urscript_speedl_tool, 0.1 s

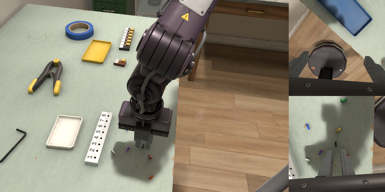R 21 509 330, 0 100 0, 98 0 -18, 14. L 59 317 -11, 0 100 0, -49 0 87, 110. Camera 545, 3 72 70, 100 -5 0

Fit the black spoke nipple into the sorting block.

speedl(in_tool([0.001, 0.001, 0.015, 0.00, 0.00, 0.00]), a=5) # right
rq_move(222) # right
speedl(in_tool([0.000, 0.000, 0.000, 0.00, 0.00, 0.00]), a=5) # left
rq_move(0) # left
